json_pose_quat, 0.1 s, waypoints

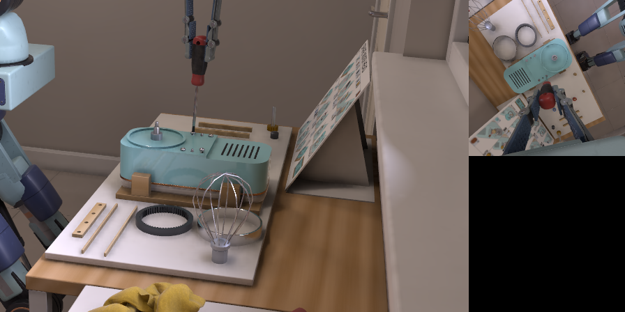R 469 -28 1024, -1 1 -100, -96 30 1, 31. Base. Camera 685 -1514 1366, -8 93 -35, 99 11 6
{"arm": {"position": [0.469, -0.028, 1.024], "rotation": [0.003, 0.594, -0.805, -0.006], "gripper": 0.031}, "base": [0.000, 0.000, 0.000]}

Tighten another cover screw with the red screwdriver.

{"arm": {"position": [0.469, -0.029, 1.020], "rotation": [0.002, 0.542, -0.841, -0.006], "gripper": 0.022}}
